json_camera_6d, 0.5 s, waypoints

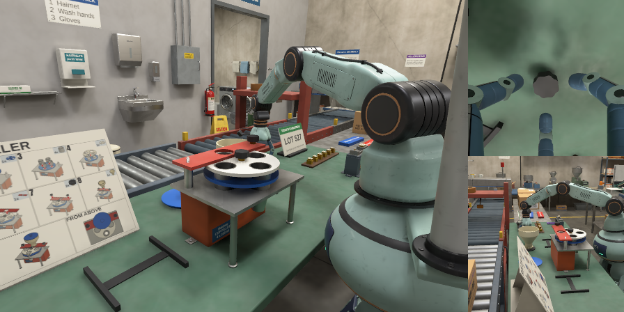R 114 11 1230, -1 95 30, 54 -25 81, 61, tips 0 -38 146, 34 19 146, -33 19 147. Base. Camera 426, 2 -95 -30
{"arm": {"position": [0.114, 0.011, 1.230], "rotation": [-0.843, -0.173, 0.510, 0.538, -0.246, 0.806], "gripper": 0.061, "thumb": [0.000, -0.038, 0.146], "index": [0.034, 0.019, 0.146], "middle": [-0.033, 0.019, 0.147]}, "base": [0.000, 0.000, 0.000]}

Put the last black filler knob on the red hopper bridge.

{"arm": {"position": [0.114, 0.037, 1.238], "rotation": [-0.843, -0.173, 0.510, 0.538, -0.246, 0.806], "gripper": 0.045, "thumb": [0.000, -0.031, 0.146], "index": [0.027, 0.016, 0.146], "middle": [-0.025, 0.014, 0.147]}, "base": [0.000, 0.000, 0.000]}
